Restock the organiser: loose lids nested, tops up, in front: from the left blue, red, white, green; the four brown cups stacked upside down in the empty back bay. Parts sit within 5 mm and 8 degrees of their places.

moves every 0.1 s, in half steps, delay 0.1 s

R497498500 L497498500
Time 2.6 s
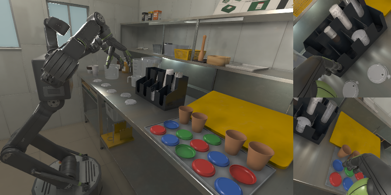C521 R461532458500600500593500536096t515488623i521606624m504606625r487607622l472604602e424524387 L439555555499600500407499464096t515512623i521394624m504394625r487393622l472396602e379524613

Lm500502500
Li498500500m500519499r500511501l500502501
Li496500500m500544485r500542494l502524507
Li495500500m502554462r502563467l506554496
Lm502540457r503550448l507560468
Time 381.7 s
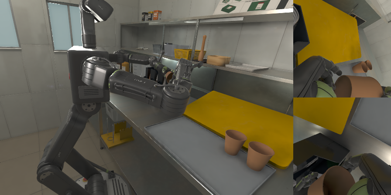C521 R543553488476505597526596501080t515499625i524593626m507594625r490541562l479540557e521544371 L540555509505516401410458489051t515498625i515408626m506457574r490460566l479461559e441537578

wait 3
L497500500
hold
L497498500
hold
hold
Lt500496500i500503500
hold
Lt500496500i500503500
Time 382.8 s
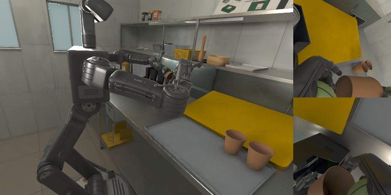C521 R543553488476505597526596501080t515499625i524593626m507594625r490541562l479540557e521544371 L540555510505516401410458489048t515496625i515410626m506457574r490460566l479461559e441538578

Lt500496500i500503500
Lt500496500i500503500
Li500503500
Lt500497500i500503500
Lt500497500i500503500
Lt500497500i500503500
Lt500497500i500504500
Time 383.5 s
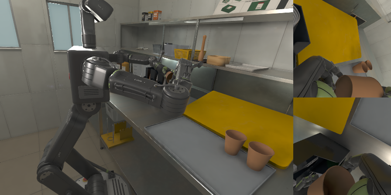C521 R543553488476505597526596501079t515499625i524593626m507594625r490541562l479540557e521544371 L540555510505516401410458489039t515490625i515416626m506457574r490460566l479461559e441538578

Lt500497500
Lt500502500i500500499
Lt500498500i500502500m500500499r500500499l500500499
Lm500500498r500500498
Li500503500m500500497l500500498
Lt500497500r500500498
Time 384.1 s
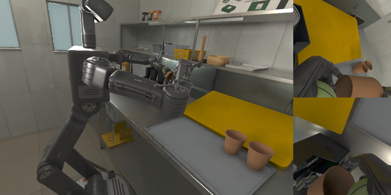C521 R543553488476505597526596501080t515499625i524593626m507594625r490541562l479540557e521544371 L540555510505516401410458489036t515488625i515418626m506457572r490460564l479461558e441538578

hold
Ri499499500m499498500 Lm500500499
Ll500500499
Rt501502500i500499500m499499500 Lr500499499
Rt500501500m501500500
R497498500t500499500i501501500m501501500
R498498499t500497500i500503500m501503500
Rt500495500i500505500m500505500
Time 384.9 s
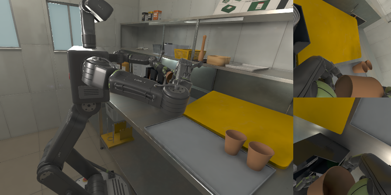C521 R543553488476505597526596501082t515497624i524594626m507595625r490541562l479540557e521544371 L540555510505516401410458489035t515488625i515419625m506457570r490459562l478461556e441538578

R499498494t500491499i500511499m500511500r500500502l500500501
R499498492l500500502
R498498486m499506500r500500502 L497498500
R497498478r500500502 L498498503
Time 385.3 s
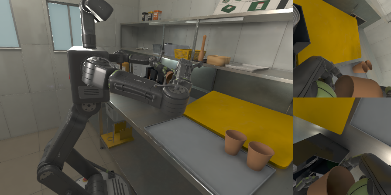C521 R543553487476505597526596501096t515489623i524605624m507605625r490541564l479540558e521545370 L540556510505516401410458489035t515488625i515419625m506457570r490459562l478461556e441538578

R500498462 L496494512
R506498448r500499501l500499501 L493490522503502500500
R516500448495496496500 L487478533511502499500
R528502458489492491500 L480466541520504498500
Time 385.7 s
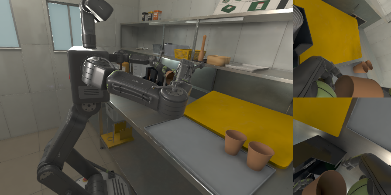C521 R544553480476505597526596501096t515488623i524605624m506606625r490541566l479539559e518545365 L539555512504516401410458489035t515488625i515419625m506457570r490459562l478461556e440538579

R548502475486486486500 L474458548530506498500
R561504488479482481500 L469456555537508496500
R569506494476482478500 L464458558539508496500e475458506
R571506495476482478500 L463462560538508497500e476462504
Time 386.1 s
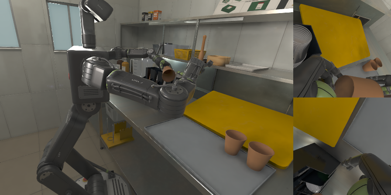C521 R555555473467521592538592492096t515488623i524605624m506606625r490540566l478539560e521541369 L534547525500539408408464484035t515488625i515419625m506457570r490459562l478461556e434528581

R569506491476482478500 L461468561538510497500e478466503
R568508488475480477500 L461470561538510497500
R568510485475480477500 L463474562538508497500
R567508484476482478500 L464474561537508496500
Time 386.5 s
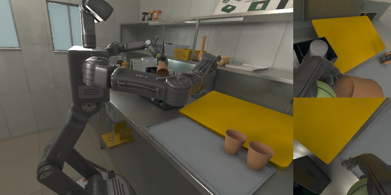C521 R570558471459543581554583483096t515488623i524605624m506606625r490540566l478539560e525536382 L526541539496563423406471481035t515488625i515419625m506457570r490459562l478461556e429522581

R563510482476482478500 L466476562537510496500
R562512478475482477500 L466478562539510496500
R561512472475482477500 L467482563539508496500
R558512469475482477500 L467482563538508497500
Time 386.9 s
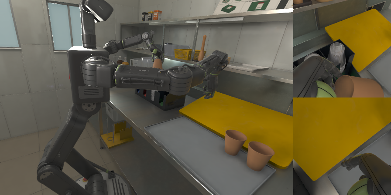C521 R584562466457563565568569478096t515488623i524605624m506606625r490540566l478539560e528530394 L519538554495582444404480480035t515488625i515419625m506457570r490459562l478461556e424519582

R552514464475480477500 L470484563538508497500e486484499
R550516460476480476500 L472484564538508497500e486486499
R546518455478482477500 L473486563538508497500e486490499
R540518453476482478500 L474488564539508496500
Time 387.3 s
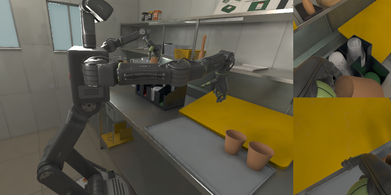C521 R596566458461580546582553477096t515488623i524605624m506606625r490540566l478539560e528527402 L513535570495595469402488481035t515488625i515419625m506457570r490459562l478461556e420517582

R534518448476480478500 L478490567539508496500
R530518447476480478500 L481490569538508497500
R525522443475482477500e502502476 L485492573538508497500
R521522442475480477500 L490494577537508496500
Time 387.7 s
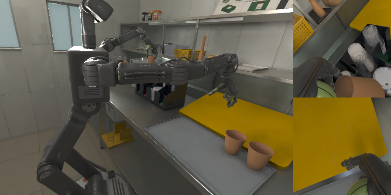C521 R604571446470592525592535482096t515488623i524605624m506606625r490540566l478539560e528527400 L509534586496600497401496485035t515488625i515419625m506457570r490459562l478461556e417517582

R516522438476480478500 L499498584530506498500
R513524439478480477500 L510502590521504499500
R509526438478480477500 L527506588511502499500
R506526438478482480500 L536506580
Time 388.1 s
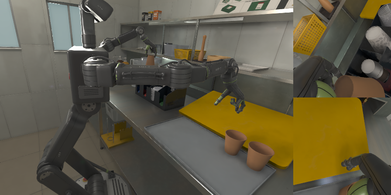C521 R608576434482598506598519490096t515488623i524605624m506606625r490540566l478539560e527529392 L510534604498599515401500489035t515488625i515419625m506457570r490459562l478461556e418517582

R504530434479484481500 L536506557
R503536428481484482500 L527504534
R500544426484488488500e487514449 L513500513
R499548430491492493500e485512458
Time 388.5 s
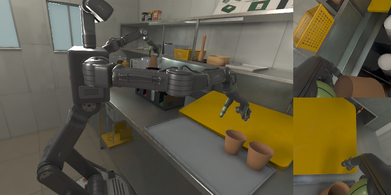C521 R610584418498599486600502502096t515488623i524605624m506606625r490540566l478539560e524533375 L517536618498599516401500489035t515488625i515419625m506457570r490459562l478461556e430516580

R500540449497496495500e490516474 Le504492498
R499530469
R500514484
hold
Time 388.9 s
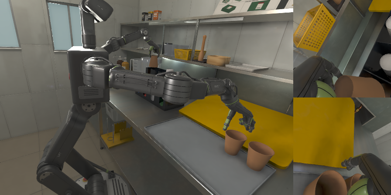C521 R610592408501599483600499504096t515488623i524605624m506606625r490540566l478539560e522535370 L517536618499599517401501489035t515488625i515419625m506457570r490459562l478461556e429515580

L498498499
hold
hold
hold
L498496496
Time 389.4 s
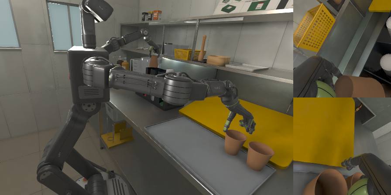C521 R610592408501599483600499504096t515488623i524605624m506606625r490540566l478539560e522535370 L517536618499599517401501489035t515488625i515419625m506457570r490459562l478461556e429515580

hold
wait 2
L498502499
L502510501501500498500
L502524501
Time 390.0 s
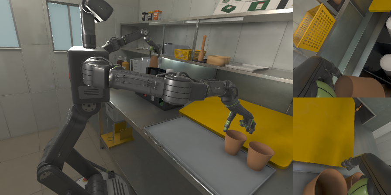C521 R611592408501599483600499504096t515488623i524605624m506606625r490540566l478539560e522535370 L518537618499599517401501489035t515488625i515419625m506457570r490459562l478461556e429515580

L502538501501502498500
L499552502
L498560499
L498562499
